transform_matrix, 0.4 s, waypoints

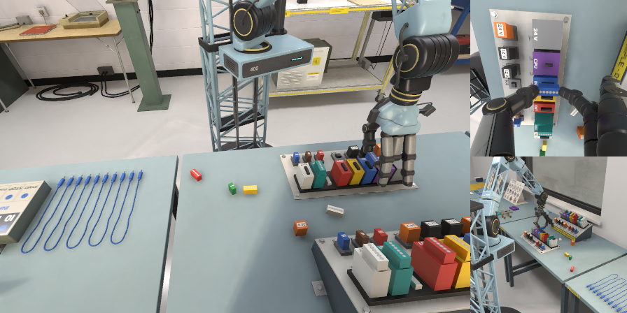R 683 58 117, 0 0 -100, 94 -35 1, 35, tips 0 -30 175, 30 106 172, 0 28 177, -30 96 176. Camera 964 -509 585, -67 30 -68, 44 90 -3
matrix: 0.349 0.937 0.004 0.683 0.937 -0.349 -0.004 0.058 -0.002 0.005 -1.000 0.117; gripper: 0.035; thumb: 0.000 -0.030 0.175; index: 0.030 0.106 0.172; middle: 0.000 0.028 0.177; ring: -0.030 0.096 0.176

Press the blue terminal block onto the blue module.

matrix: 0.342 0.940 0.005 0.681 0.940 -0.342 -0.004 0.058 -0.002 0.006 -1.000 0.114; gripper: 0.020; thumb: 0.000 -0.002 0.165; index: 0.030 0.108 0.170; middle: 0.000 -0.014 0.158; ring: -0.030 0.095 0.176
